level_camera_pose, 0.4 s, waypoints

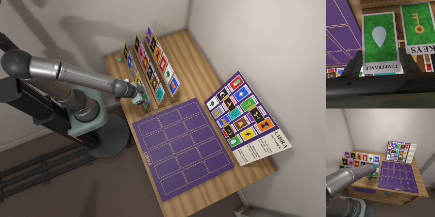R -94 924 453, 49 85 20, -38 0 93, 67. Camera 1860, 0 92 38, 100 0 0
R477731363549585520462500593067

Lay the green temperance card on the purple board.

R487730329538591516461500592065
